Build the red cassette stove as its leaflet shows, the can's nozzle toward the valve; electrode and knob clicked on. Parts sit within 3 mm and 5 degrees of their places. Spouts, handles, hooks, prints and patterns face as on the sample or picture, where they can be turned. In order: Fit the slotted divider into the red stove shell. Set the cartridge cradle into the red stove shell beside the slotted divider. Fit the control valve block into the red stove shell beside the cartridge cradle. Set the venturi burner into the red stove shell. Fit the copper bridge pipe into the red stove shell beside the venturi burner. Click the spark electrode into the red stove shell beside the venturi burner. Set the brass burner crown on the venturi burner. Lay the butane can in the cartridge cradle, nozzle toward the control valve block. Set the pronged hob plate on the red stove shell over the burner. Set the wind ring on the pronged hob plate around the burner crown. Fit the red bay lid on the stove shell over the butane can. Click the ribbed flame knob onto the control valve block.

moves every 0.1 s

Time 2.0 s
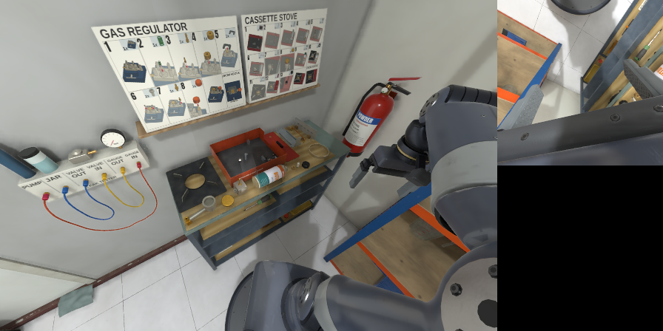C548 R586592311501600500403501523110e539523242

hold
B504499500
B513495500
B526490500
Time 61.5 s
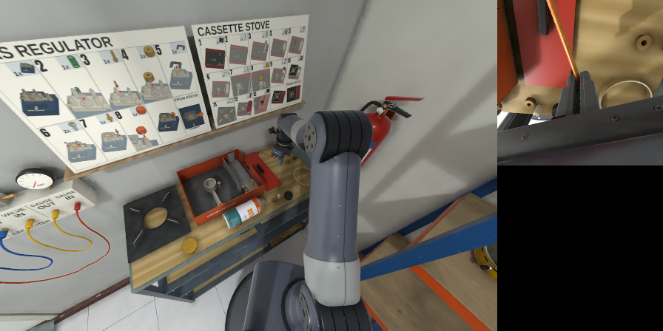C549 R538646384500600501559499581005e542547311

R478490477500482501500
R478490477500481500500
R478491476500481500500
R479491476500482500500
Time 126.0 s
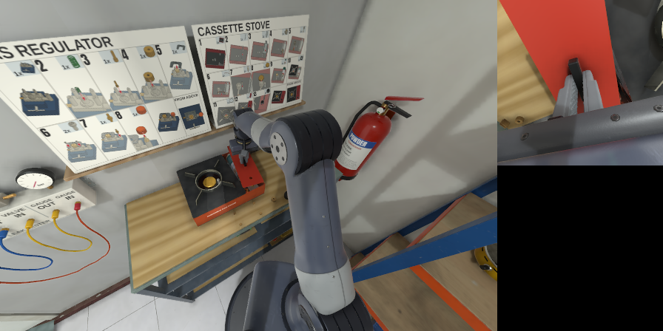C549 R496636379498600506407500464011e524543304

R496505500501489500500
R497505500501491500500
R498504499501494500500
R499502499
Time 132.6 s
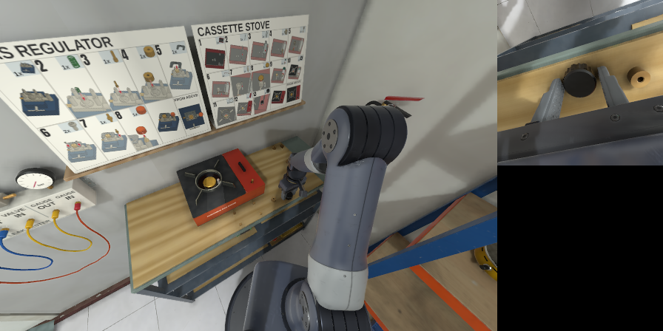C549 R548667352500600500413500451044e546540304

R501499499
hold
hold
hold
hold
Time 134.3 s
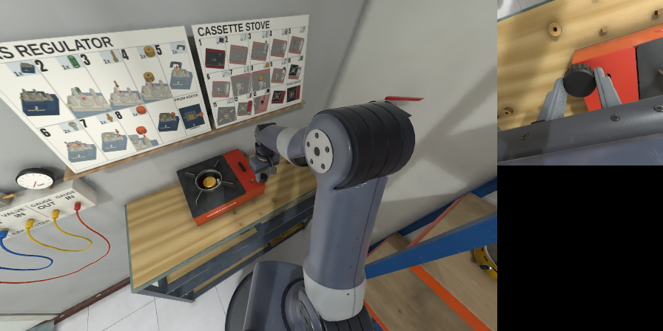C549 R514638357500600500413500451038e534533290

R471497504
R478501503
R487504501
R494504500
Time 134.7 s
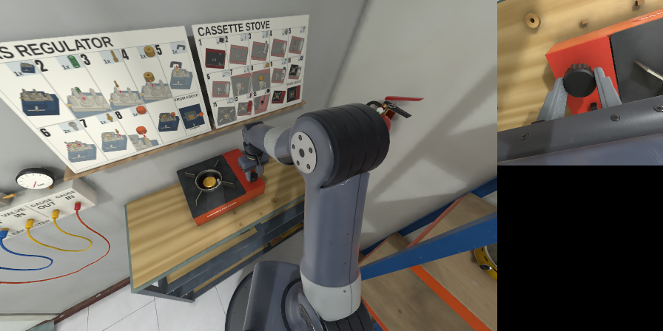C549 R506639358500600500413500451038e530535292

R498503500
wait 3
R501499499
hold
R501501499
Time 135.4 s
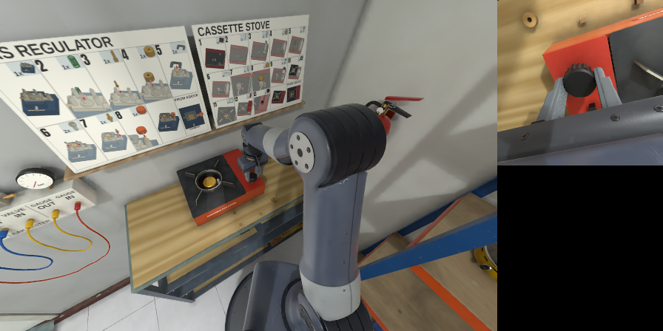C549 R506640358500600500413500451038e529535293

R501503499501500500500
R501505499
R501505499
R501505499
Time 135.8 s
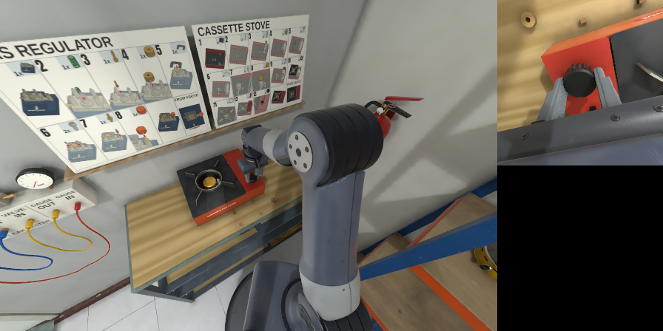C549 R506642358500600501413501451038e529535293

R501504499
R501504499
R501504499
R501505500
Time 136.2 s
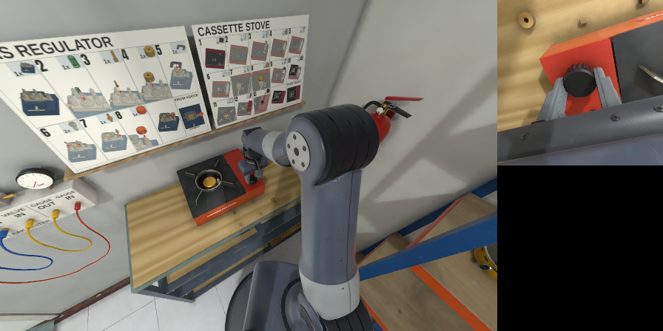C549 R506644358500600501413501451038e529536294

R501504500
R500502499
hold
R501501499
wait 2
R501503499
R501506499
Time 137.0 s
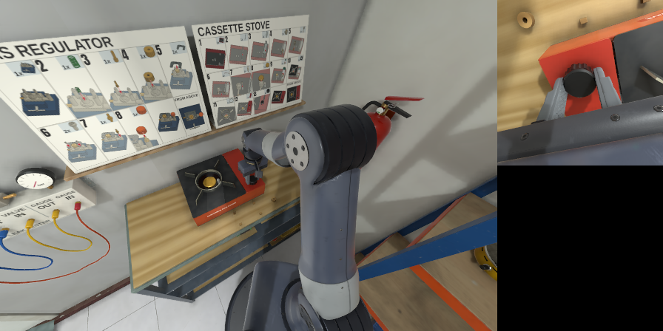C549 R506645358500600501413500451038e529536295

R501509499
R501511499
R501513499
R501515499
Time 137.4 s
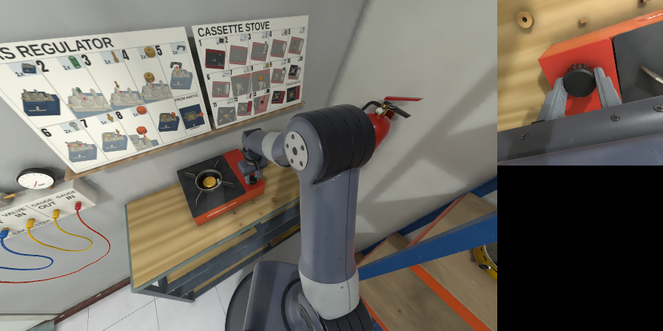C548 R505645359500600502413500451038e528537296

hold
hold
R501517499
R501518499
R501519499
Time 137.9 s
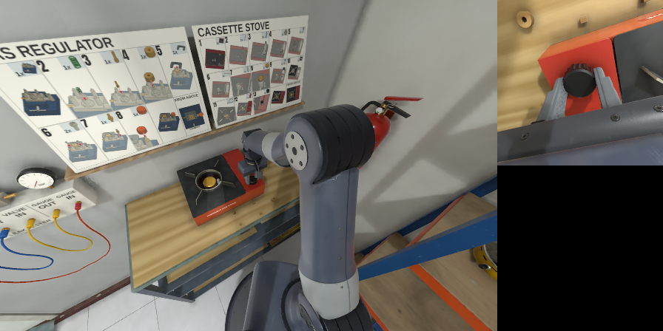C548 R505646359499600502413500451038e528537296

R501520499
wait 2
R501512499499500500500
R500504499500500500500
R500501499
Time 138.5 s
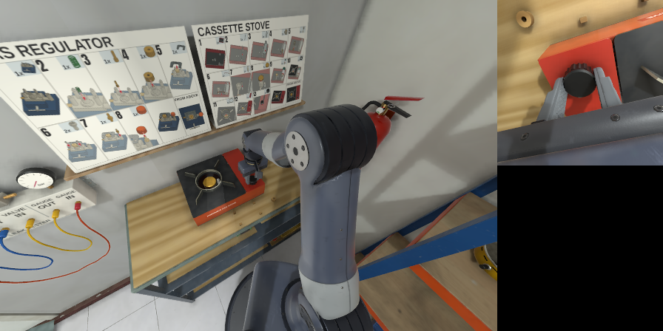C548 R505645359500600502413501451038e529536295

R500499500500500500510
hold
R501499499
hold
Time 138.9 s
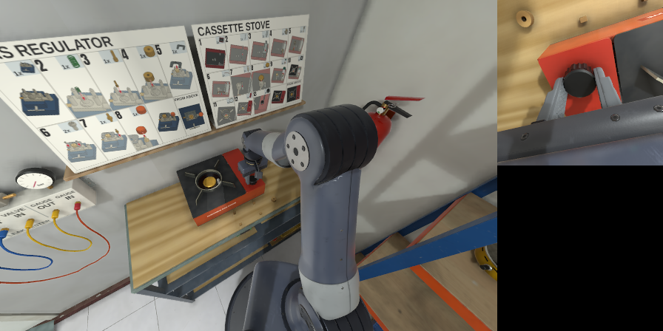C549 R506645358500600502413501451038e529536294

hold
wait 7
R501500499
hold
hold
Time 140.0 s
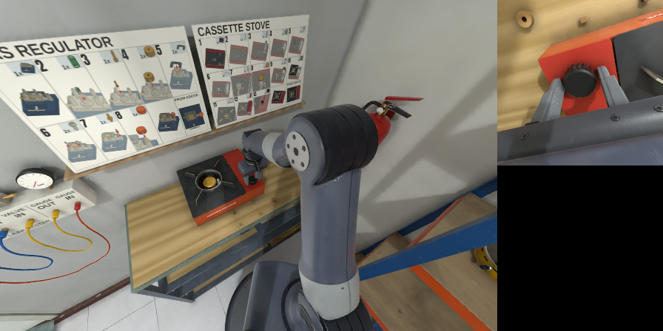C549 R506645358500600502413501451048e529536294

R501491499
R502482498
R503472493
R504466488500500500522
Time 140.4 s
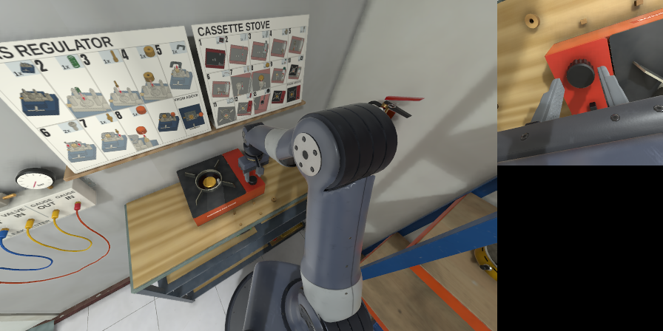C549 R506636357500600503413501451049e530534290

R505463484
R506463481
R506468481
R505475484
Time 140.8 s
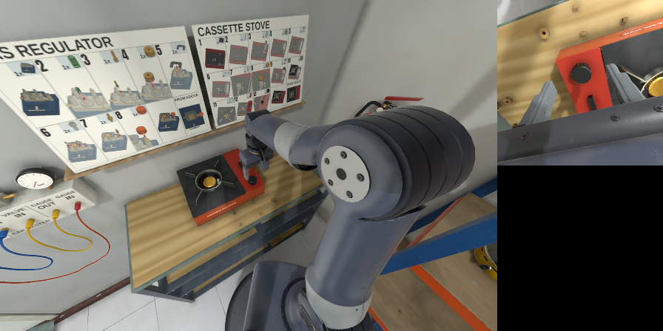C549 R508622349500600503413501451070e534528278

R504483488
R503489491
R502494495
hold
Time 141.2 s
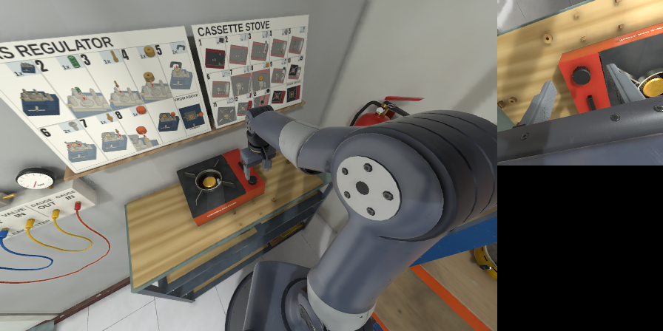C549 R509618346500600503413501451070e536526273

hold
hold
hold
hold
